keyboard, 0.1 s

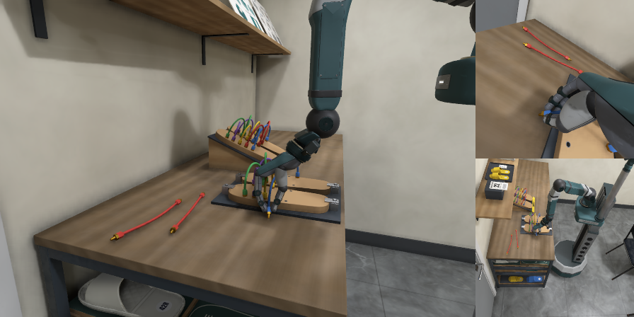R 80 281 641, -4 97 -23, -92 6 38, 3, tips 16 37 124, 24 56 125, 6 54 125. Base. Camera 307, 0 25 97, 100 -1 0

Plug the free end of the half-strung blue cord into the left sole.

> x3
